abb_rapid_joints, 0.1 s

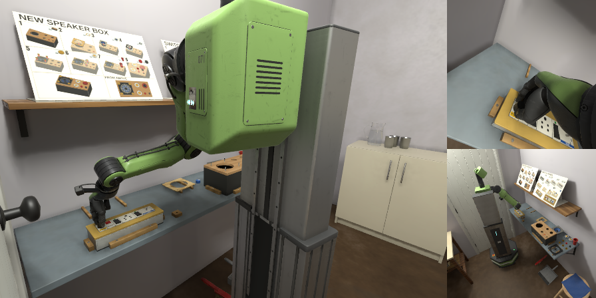R joints -26 39 119 -91 97, 289 -403 835, 1 5 -100, 19 -98 -5, 13, tips 15 32 124, 23 61 125, 7 61 125, -10 42 56. Torso joints 782. Base. Camera 311 381 1271, -52 -82 -25, -85 53 3
MoveAbsJ [-26.1,38.6,118.7,-90.6,97.5], vmax, fine, tool0;
g_MoveTo 13.5;
Set_thumb [15.5,32.4,123.8];
Set_index [23.4,60.7,125.0];
Set_middle [6.7,61.1,124.6];
Set_ring [-9.9,42.2,55.8];
Set_torso [781.9];
Set_base [0.0,0.0,0.0];

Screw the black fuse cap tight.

MoveAbsJ [-18.2,34.0,114.6,-104.8,108.6], vmax, fine, tool0;
g_MoveTo 0.0;
Set_thumb [17.2,51.3,116.9];
Set_index [22.6,52.0,121.9];
Set_middle [6.1,51.4,120.7];
Set_ring [-9.8,42.2,55.7];
